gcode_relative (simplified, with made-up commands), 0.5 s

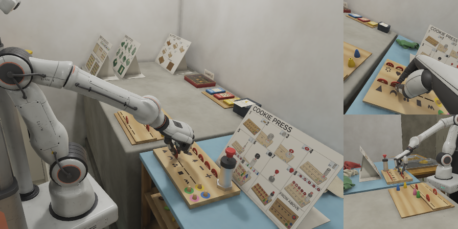R 478 -88 880, 14 17 -98, 92 -39 6, 0, tips 21 56 176, 23 76 178, 9 64 89, -14 61 80, -31 59 72. Base. Camera -196 -792 1520, 60 67 -44, 76 -65 6

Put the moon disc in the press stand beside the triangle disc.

G91 G1 X0.6 Y-0.3 Z-13.0
